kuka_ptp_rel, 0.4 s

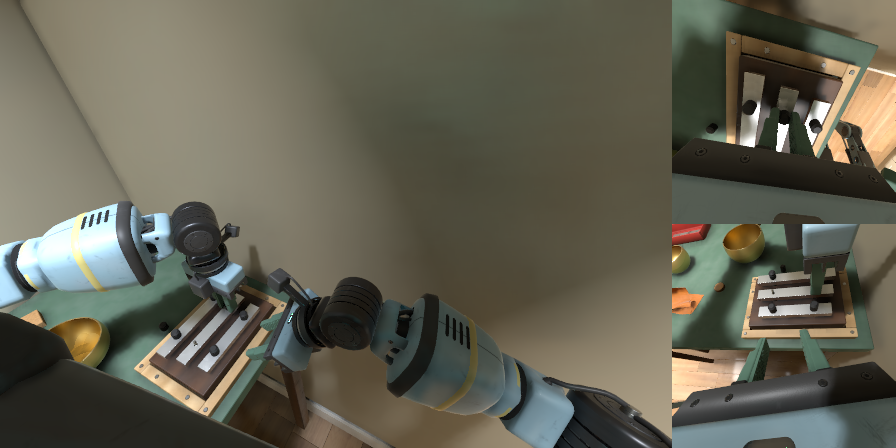R joints 66 1 -77 97 60 -57 -8, 323 228 961, -6 74 -67, 100 7 0, 44. L joints 64 68 -64 115 73 -86 36, 389 358 915, 0 0 -100, -13 -99 0, 15. Torso joints 494. Base. Camera 126 27 1428, 73 24 -64, 32 -95 0

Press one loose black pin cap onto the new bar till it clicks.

R: PTP_REL {A1 -0.05, A2 -0.03, A3 -0.02, A4 -0.13, A5 0.06, A6 0.06, A7 -0.09}
L: PTP_REL {A1 -0.07, A2 0.00, A3 -0.08, A4 0.05, A5 -0.26, A6 0.06, A7 0.09}
L: GRIP(34.0)
